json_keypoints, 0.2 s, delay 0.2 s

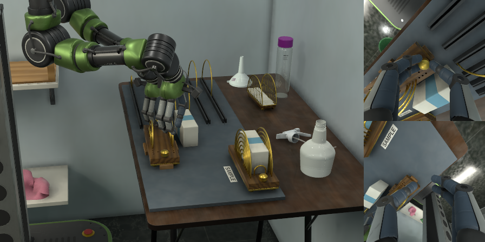R 404 -373 188, 0 0 -100, -64 -77 0, 28, tips 0 -23 145, 12 22 146, -12 22 146. L 396 -71 67, -2 1 -100, 72 69 -1, 14, tips 0 17 145, 12 -13 145, -12 -15 146. Base. Camera 179 -1815 888, 15 89 -43, 99 -17 1
{"right": {"points": [404.5, -372.8, 308.4, 419.6, -354.9, 188.3, 388.9, -391.8, 188.5], "thumb": [0.0, -23.0, 145.0], "index": [11.5, 21.8, 146.1], "middle": [-11.5, 22.4, 146.4]}, "left": {"points": [398.5, -71.8, 186.5, 408.4, -59.5, 66.4, 384.0, -82.9, 66.7], "thumb": [0.0, 17.2, 144.8], "index": [11.5, -12.8, 145.1], "middle": [-11.5, -14.8, 145.7]}, "base": [0.0, 0.0, 0.000]}

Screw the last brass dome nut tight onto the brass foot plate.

{"right": {"points": [404.4, -373.2, 308.2, 419.6, -355.3, 188.1, 388.8, -392.2, 188.3], "thumb": [0.0, -23.6, 144.9], "index": [11.5, 21.7, 146.1], "middle": [-11.5, 23.0, 146.3]}, "left": {"points": [397.6, -73.9, 187.8, 407.1, -75.6, 67.8, 387.6, -71.6, 67.9], "thumb": [0.0, 2.3, 138.9], "index": [11.5, -8.1, 143.3], "middle": [-11.5, -6.3, 142.7]}, "base": [-0.2, 0.0, 0.000]}
